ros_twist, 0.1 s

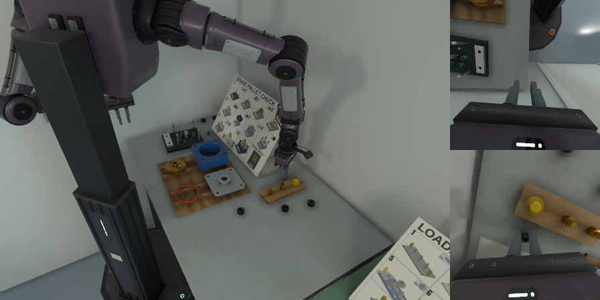R 310 -513 777, 5 0 -100, -97 23 -5, 15. L 248 182 922, 0 0 -100, -71 71 0, 23. Base. Camera -604 -623 1590, 73 29 -61, 36 -93 -2

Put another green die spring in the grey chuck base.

right_twist: {linear: {x: -0.016, y: -0.006, z: 0.159}, angular: {x: 0.00, y: 0.07, z: -0.08}}
right_gripper: {position: 0.000}
left_twist: {linear: {x: 0.000, y: 0.000, z: 0.000}, angular: {x: 0.00, y: 0.00, z: 0.00}}
left_gripper: {position: 0.023}
cmd_vel: {linear: {x: 0.000, y: 0.000}, angular: {z: 0.00}}
